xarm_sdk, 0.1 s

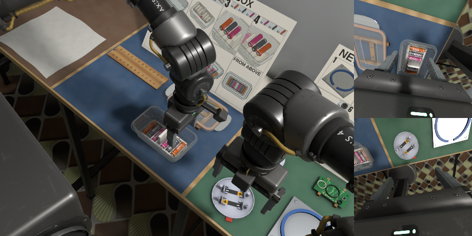R 429 -235 181, 0 0 -100, 15 -99 0, 110. L 480 -11 80, 1 0 -100, -99 -15 -1, 76. Camera 90 -334 825, 44 39 -81, 74 -66 9
right.set_servo_cartesian([428.5, -234.6, 181.3, 179.9, 0.1, 8.5])
right.set_gripper_position(850)
left.set_servo_cartesian([480.4, -10.8, 79.5, -179.5, 0.2, -81.2])
left.set_gripper_position(589)

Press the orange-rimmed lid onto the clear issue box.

right.set_servo_cartesian([428.7, -234.1, 181.3, 179.8, 0.1, 8.5])
left.set_servo_cartesian([522.9, 11.5, 79.4, -177.8, 0.1, -81.2])
left.set_gripper_position(842)
